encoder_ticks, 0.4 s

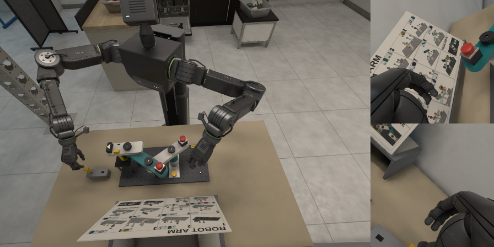R joints 106 29 -124 90 81 -32 39, 605 -80 166, -1 1 -100, 86 51 0, 24, tips 12 21 105, 20 57 105, 5 58 105, -8 33 55, -18 33 50. L joints 130 104 -110 120 90 -73 3, 402 419 286, 0 0 -100, -97 26 0, 43, tips 12 -11 104, 20 -67 106, 6 -68 105, -8 -34 56, -18 -34 49. Torso joints 749. Base. Camera 657 515 899, -51 -29 -81, -45 89 -3
3257,2380,637,3071,2975,1682,2493,24,12,21,105,20,57,105,5,58,105,-8,33,55,-18,33,50,3526,3228,794,3417,3069,1213,2088,43,12,-11,104,20,-67,106,6,-68,105,-8,-34,56,-18,-34,49,749,0,0,2048

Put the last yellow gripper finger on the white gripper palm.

3190,2380,633,3022,2938,1723,2477,24,13,21,104,20,58,105,5,58,105,-8,34,55,-18,33,50,3526,3228,795,3417,3069,1211,2088,43,12,-11,104,20,-67,106,6,-67,105,-8,-34,55,-18,-34,49,749,0,0,2048
